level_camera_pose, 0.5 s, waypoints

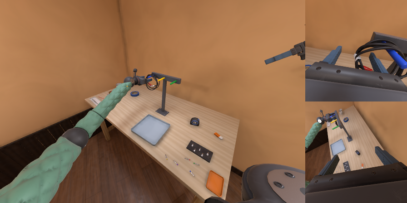R 570 100 521, -53 64 57, 78 9 62, 110. L -52 329 918, 63 13 76, 77 4 -64, 85. Camera 649, 0 54 84, 100 0 0
R643525380447564557578509562110 L487582479563513576577504436085

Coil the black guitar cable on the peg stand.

R642525380447563557578509562110 L466577454563513576577503436085
